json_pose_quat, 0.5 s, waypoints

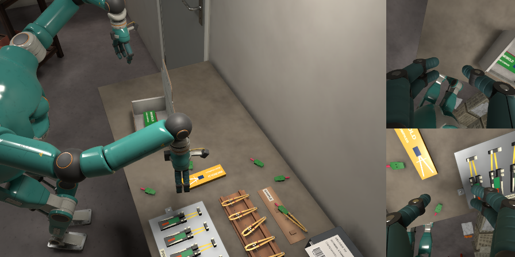R 666 -308 133, 0 0 -100, 6 -100 0, 63, tips 0 -41 146, 12 40 147, -12 40 147. L 448 274 199, 0 0 -100, 60 -80 0, 36, tips 0 27 145, 12 -26 146, -12 -26 146. Base. Camera 679 -909 986, 3 69 -72, 100 -5 -1
{"right": {"position": [0.666, -0.308, 0.133], "rotation": [0.001, 0.999, 0.032, -0.002], "gripper": 0.063, "thumb": [0.000, -0.041, 0.146], "index": [0.012, 0.040, 0.147], "middle": [-0.012, 0.040, 0.147]}, "left": {"position": [0.448, 0.274, 0.199], "rotation": [0.000, -0.949, -0.315, -0.002], "gripper": 0.036, "thumb": [0.000, 0.027, 0.145], "index": [0.012, -0.026, 0.146], "middle": [-0.012, -0.026, 0.146]}, "base": [0.000, 0.000, 0.000]}

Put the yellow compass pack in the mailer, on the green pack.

{"right": {"gripper": 0.064, "index": [0.012, 0.040, 0.146]}, "left": {"rotation": [0.000, -0.949, -0.314, -0.002], "thumb": [0.000, 0.026, 0.145], "index": [0.012, -0.025, 0.146], "middle": [-0.012, -0.025, 0.146]}, "base": [0.002, -0.078, 0.173]}
